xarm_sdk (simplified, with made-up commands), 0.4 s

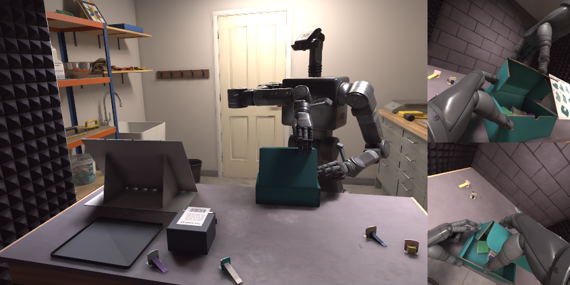R 386 163 1100, 6 4 -100, 85 51 7, 96, tips 16 -12 123, 21 99 126, 4 106 125, -13 107 122, -28 105 102. L 358 195 994, 73 -63 -25, -65 -56 -51, 96, tips 15 12 123, 24 -106 124, 6 -106 126, -10 -40 66, -21 -40 59. Base. Camera 1439 664 1414, -70 -67 -24, -68 73 -4
right.set_servo_cartesian([386.1, 162.7, 1099.6, 175.8, -0.1, 121.0])
right.set_gripper_position(850)
right.move_thumb(15.7, -12.2, 123.0)
right.move_index(20.7, 99.1, 126.0)
right.move_middle(3.8, 106.2, 125.2)
right.move_ring(-12.8, 107.2, 121.5)
right.move_little(-28.1, 104.6, 101.9)
left.set_servo_cartesian([358.4, 195.0, 994.0, -116.4, -55.1, -108.4])
left.set_gripper_position(850)
left.move_thumb(15.2, 12.0, 123.1)
left.move_index(23.9, -106.3, 124.1)
left.move_middle(6.5, -105.8, 125.6)
left.move_ring(-9.8, -40.0, 65.8)
left.move_little(-21.2, -39.5, 59.4)
base.move(0.0, 0.0, 0.0)

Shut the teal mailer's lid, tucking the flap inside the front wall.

right.set_servo_cartesian([370.4, 153.7, 1084.1, 176.0, -0.1, 121.1])
right.move_thumb(15.6, -12.1, 123.0)
right.move_index(20.6, 96.6, 126.8)
right.move_middle(3.8, 106.0, 125.3)
right.move_ring(-12.9, 107.3, 121.2)
right.move_little(-28.2, 104.3, 102.1)
left.set_servo_cartesian([358.5, 195.0, 994.0, -116.4, -55.1, -108.4])
left.move_thumb(15.3, 11.8, 123.0)
left.move_index(23.9, -106.3, 124.3)
left.move_middle(6.4, -106.0, 125.5)
left.move_ring(-9.9, -39.9, 65.8)
left.move_little(-20.9, -39.5, 59.4)
